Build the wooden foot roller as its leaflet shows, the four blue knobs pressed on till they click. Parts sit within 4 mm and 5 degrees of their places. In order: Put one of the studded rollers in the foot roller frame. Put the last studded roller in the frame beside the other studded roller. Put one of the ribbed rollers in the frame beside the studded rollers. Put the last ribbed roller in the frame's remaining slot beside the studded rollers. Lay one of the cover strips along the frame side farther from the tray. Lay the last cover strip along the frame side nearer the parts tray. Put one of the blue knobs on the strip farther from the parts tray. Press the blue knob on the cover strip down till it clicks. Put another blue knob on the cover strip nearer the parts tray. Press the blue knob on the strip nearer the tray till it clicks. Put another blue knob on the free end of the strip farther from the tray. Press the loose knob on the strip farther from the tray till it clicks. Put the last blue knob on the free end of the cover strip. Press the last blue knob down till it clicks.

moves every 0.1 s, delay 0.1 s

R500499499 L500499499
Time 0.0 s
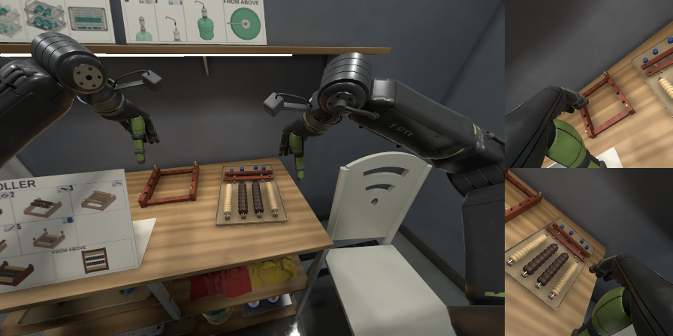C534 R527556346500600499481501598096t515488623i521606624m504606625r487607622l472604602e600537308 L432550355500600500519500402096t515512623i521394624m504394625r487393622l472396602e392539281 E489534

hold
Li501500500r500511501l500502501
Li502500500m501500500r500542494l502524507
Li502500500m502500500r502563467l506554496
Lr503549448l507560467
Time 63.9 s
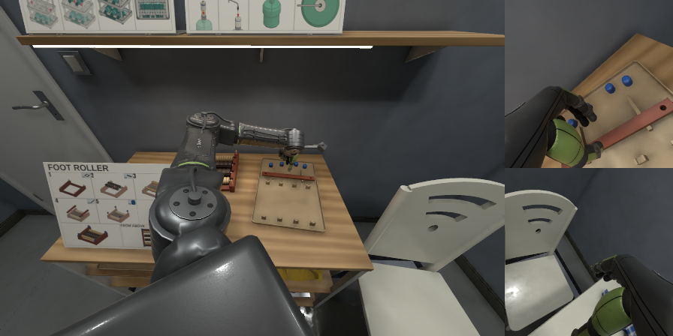C543 R619553241499600499589501546096t515488623i521606624m504606625r487607622l472604602e603535159 L545626398500600499485499401030t515476624i523431626m507431625r490460566l478461560e466560361 E562542

L499498499501500500500
hold
L499499499500500500500
L499503499
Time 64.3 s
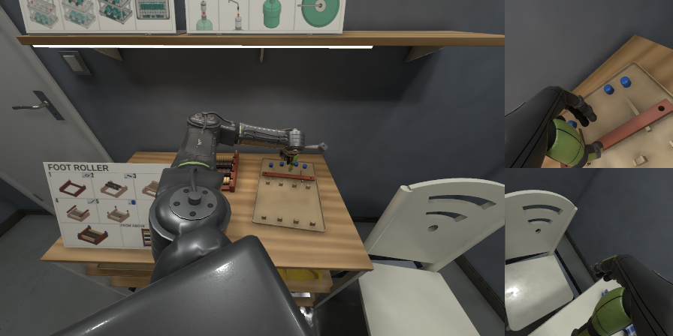C543 R619553241499600499589501546096t515488623i521606624m504606625r487607622l472604602e603535159 L545626398500600500485500401030t515476624i523431626m507431625r490460566l478461560e466560361 E562542

L499510499
L499517499500501501500
L499520499
L500520498
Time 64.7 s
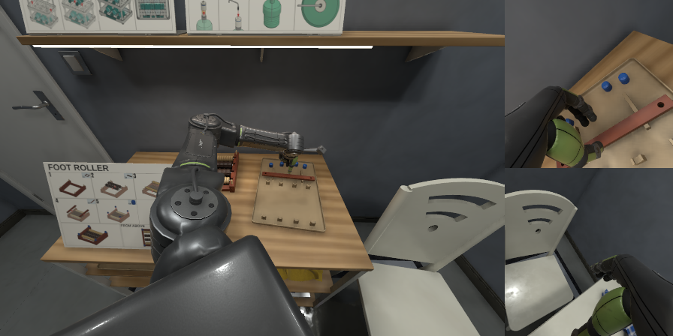C543 R619553241499600499589501546096t515488623i521606624m504606625r487607622l472604602e603535159 L544631398499600499484499401030t515476624i523431626m507431625r490460566l478461560e467562361 E562542

L500517499
L499514499
L500510499
L500506498
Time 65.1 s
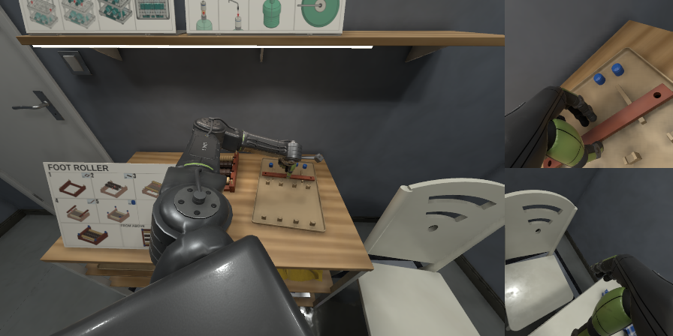C543 R619553241499600499589501546096t515488623i521606624m504606625r487607622l472604602e603535159 L544639398499600499484499401030t515476624i523431626m507431625r490460566l478461560e469564361 E562542

hold
L499499499
Lt500495500i500506500m500505500
hold
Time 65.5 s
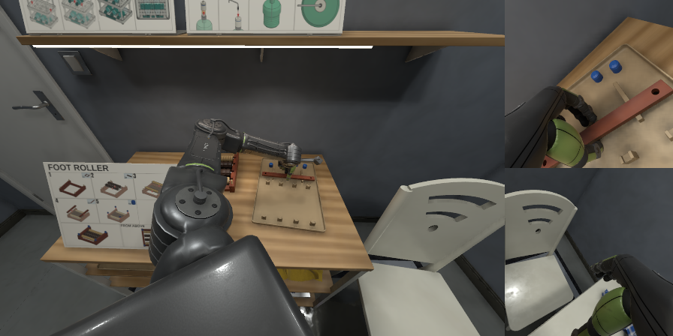C543 R619553241499600499589501546096t515488623i521606624m504606625r487607622l472604602e603535159 L544640397499600499484499401027t515474624i523433626m507432625r490460566l478461560e469564361 E562542

Lt500495500i500507500m500505500
Lt500496500i500507500m500505500
Lt500501500i500502499m500505500
Lt500497499i500504499m499501500
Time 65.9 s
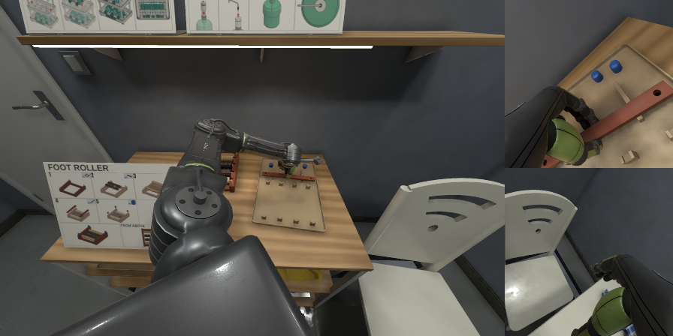C543 R619553241499600499589501546096t515488623i521606624m504606625r487607622l472604602e603535159 L544640397499600499484499401020t515473625i524439626m507438626r490460566l478461560e469564361 E562542

L500499499t501490497i499505498m499502498r500500499l500500499
Lt501484496i499507498m499504498r500500497l501500497
L500496499t502483495i499508497m500506497
L500485499r500500497l501499497
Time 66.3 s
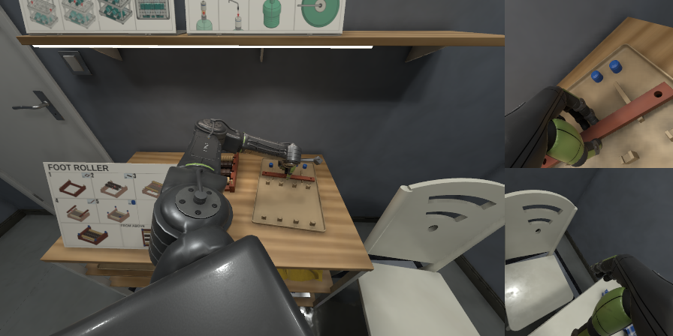C543 R619553241499600499589501546096t515488623i521606624m504606625r487607622l472604602e603535159 L544640397499600499484499401018t515471624i524439626m506438625r490460563l479461557e469564361 E562542

L499473499501501499500t502485496r500500497
L496465499501507500500i498509497r500500497l500500498
L491463500500514500500r500500497l500500498
L484466501499517500500
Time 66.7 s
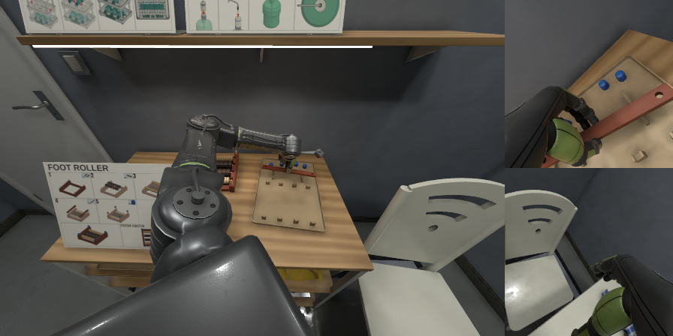C543 R619553241499600499589501546096t515488623i521606624m504606625r487607622l472604602e603535159 L543627398500600500474500404017t515471624i524439626m507438625r491460560l479460554e462560360 E562542

L478471503500518500500r500499497l500499498
L474475503500519500500
L471478503500519500500
L470479503500519500500r499499499l500499498
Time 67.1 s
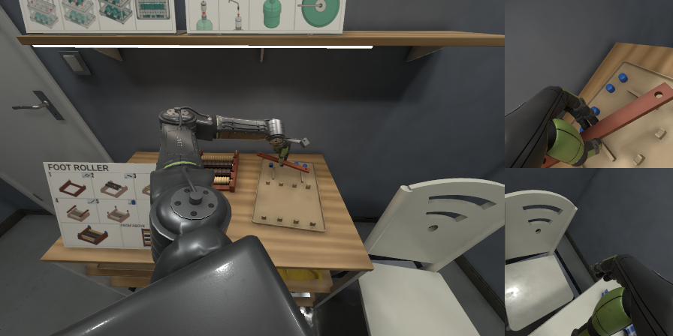C543 R619553241499600499589501546096t515488623i521606624m504606625r487607622l472604602e603535159 L532617399499600500448500415017t515471624i524439626m507438625r491459557l479459552e447553356 E562542

L469480504500519500500
L468483504500519500500
L466487504500519500500r500498499e474495484
L465492504500519500500
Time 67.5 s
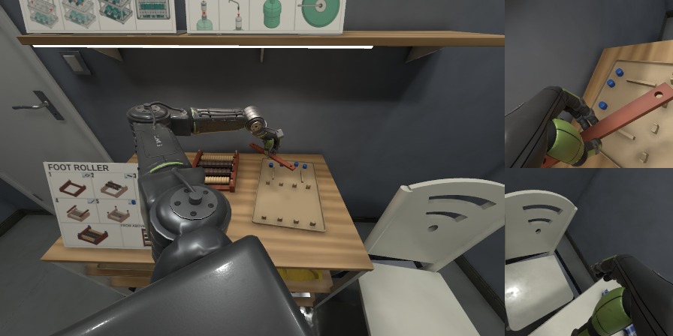C543 R619553241499600499589501546096t515488623i521606624m504606625r487607622l472604602e603535159 L518610402500600500426500432017t515471624i524439626m507438625r490458556l478458551e435549349 E562542

L465496504500519500500
L465502504500519500500
L465506504500520500500
L467511504500520500500
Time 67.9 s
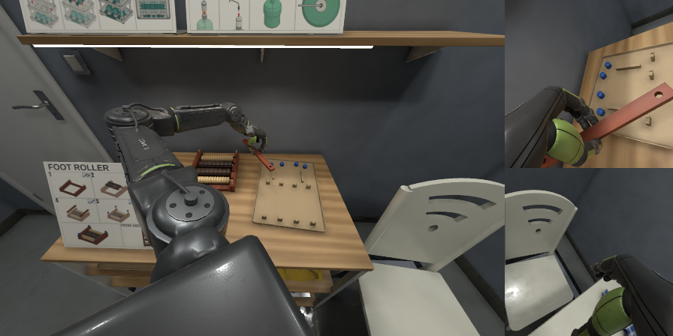C543 R619553241499600499589501546096t515488623i521606624m504606625r487607622l472604602e603535159 L503611404500600500410500456017t515471624i524439626m507438625r490457556l478458551e428549343 E562542

L469514504500519500500
L469516504500519500500
L470517503500519500500
L472516503500518500500
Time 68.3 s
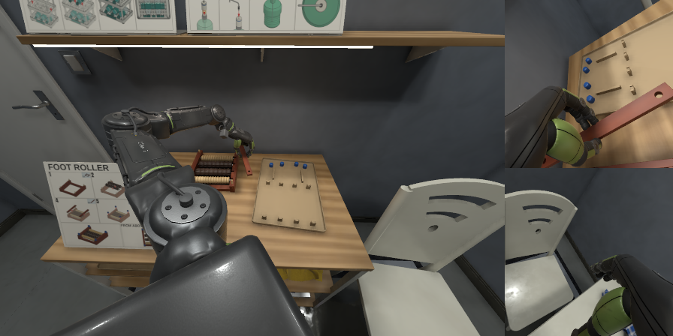C543 R619553240499600499589501546096t515488623i521606624m504606625r487607622l472604602e603535159 L490618406500600499402500482017t515471624i524439626m507438625r490457556l478458551e428551343 E562542

L475515503501517501500
L480512502501514501500
L486507501500509500500
L494502500500504500500
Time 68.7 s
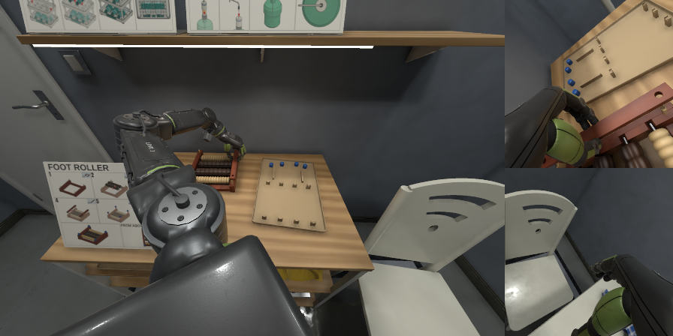C543 R619553240499600499589501546096t515488623i521606624m504606625r487607622l472604602e603535159 L481623408500600500400500502017t515471624i524439626m507438625r490457556l478458551e431553345 E562542

L498500499
hold
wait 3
L500502500500499500500t503485496
L500507501500497500500
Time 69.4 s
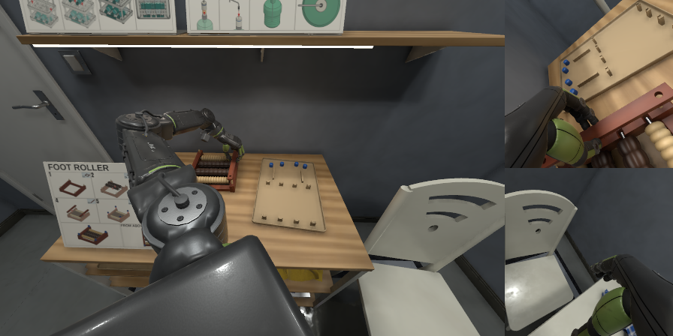C543 R619553240499600499589501546096t515488623i521606624m504606625r487607622l472604602e603535159 L480624408500600500400500503017t515471624i524439626m507438625r490457556l478458551e431553346 E562542

L501508501
L501508500
L501508499
L500508499
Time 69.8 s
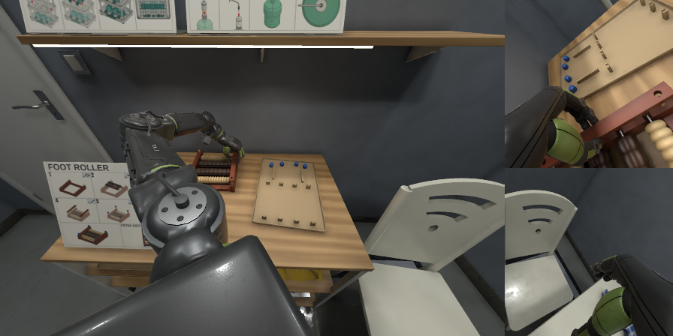C543 R619553240499600499589501546096t515488623i521606624m504606625r487607622l472604602e603535159 L480628408500600500400500500017t515471624i524439626m507438625r490457556l478458551e432554347 E562542

L500508499
L500508499
L500506499
L500503499
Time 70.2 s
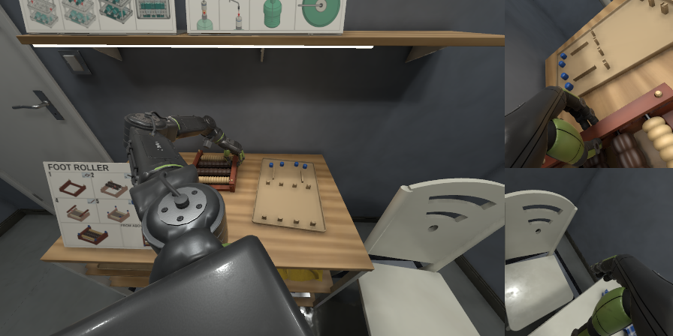C543 R619553240499600499589501546096t515488623i521606624m504606625r487607622l472604602e603535159 L480632408500600500400500500017t515471624i524439626m507438625r490457556l478458551e434554348 E562542

L500501499
hold
hold
hold
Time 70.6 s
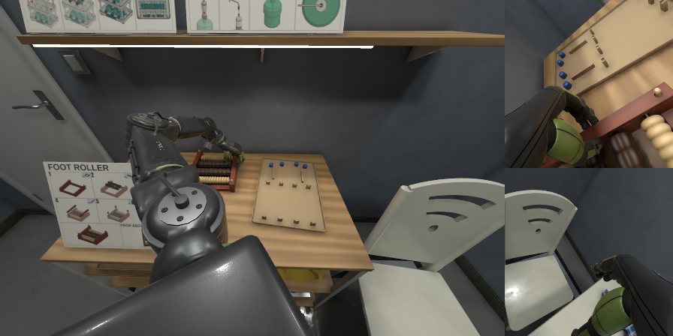C543 R619553240499600499589501546096t515488623i521606624m504606625r487607622l472604602e603535159 L480633408500600500400500500017t515471624i524439626m507438625r490457556l478458551e434554348 E562542

hold
hold
L499498498
hold
L500498499
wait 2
Lt501492498i499504499m500503499
Lt501500500i500501500m500501500
Lt500502500i500498500m500498500
